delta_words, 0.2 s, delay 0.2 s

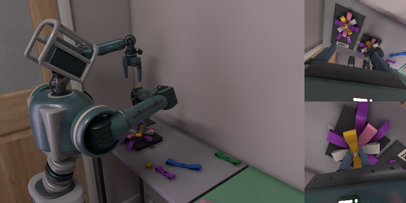R -88 624 1231, 1 100 0, -99 1 15, 26. L -127 372 1389, 0 100 1, 68 0 -73, 110. Base. Camera 689, -1 35 94, 100 4 0

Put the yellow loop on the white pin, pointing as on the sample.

R down 1 open 12 L right 0
